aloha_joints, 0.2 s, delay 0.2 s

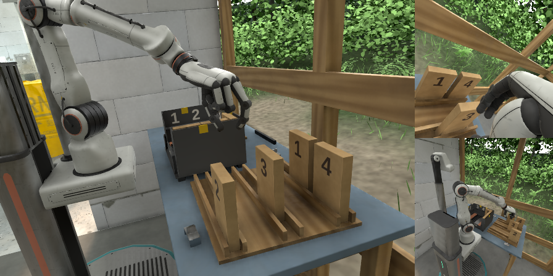R joints 32 -15 130 -37 22 33, 485 -293 279, 13 -14 -98, 69 -70 19, 43, tips 21 35 177, 33 98 178, 9 99 178, -14 57 94, -30 56 84. Torso joints 470. Base. Camera 264 -945 475, 22 92 -32, 96 -26 -11
[0.562, -0.254, 2.275, -0.651, 0.392, 0.580, 0.31, 0.021, 0.035, 0.177, 0.033, 0.098, 0.178, 0.009, 0.099, 0.178, -0.014, 0.057, 0.094, -0.030, 0.056, 0.084, 0.470, 0.000, 0.000, 0.000]

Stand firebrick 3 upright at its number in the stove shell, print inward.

[0.611, -0.223, 2.248, -0.406, 0.341, 0.302, 0.31, 0.021, 0.034, 0.177, 0.033, 0.098, 0.178, 0.009, 0.099, 0.178, -0.015, 0.057, 0.094, -0.030, 0.056, 0.084, 0.470, 0.000, 0.000, 0.000]
